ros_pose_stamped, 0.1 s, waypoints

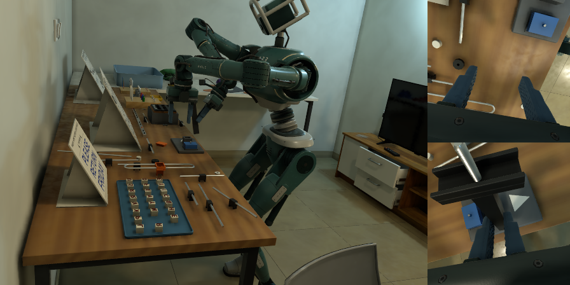R 350 0 120, 57 5 -82, -11 -98 -14, 15. L 468 152 155, 0 -1 -100, -100 0 0, 59. Base. Camera 797 1496 509, -32 -90 -30, -95 30 11
right_pose: {position: {x: 0.3504, y: -0.0004, z: 0.1197}, orientation: {x: -0.951, y: 0.074, z: -0.296, w: 0.048}}
right_gripper: {position: 0.0147}
left_pose: {position: {x: 0.4685, y: 0.1520, z: 0.1546}, orientation: {x: 0.706, y: -0.708, z: 0.004, w: 0.001}}
left_gripper: {position: 0.0586}
base: {forward: 0.0000, left: 0.0000, turn_left: 0.000}

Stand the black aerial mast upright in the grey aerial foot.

right_pose: {position: {x: 0.3445, y: 0.0140, z: 0.1217}, orientation: {x: -0.942, y: 0.012, z: -0.330, w: 0.064}}
right_gripper: {position: 0.0005}
left_pose: {position: {x: 0.4675, y: 0.1520, z: 0.1551}, orientation: {x: 0.706, y: -0.708, z: 0.004, w: 0.002}}
base: {forward: 0.0000, left: -0.0001, turn_left: 0.000}
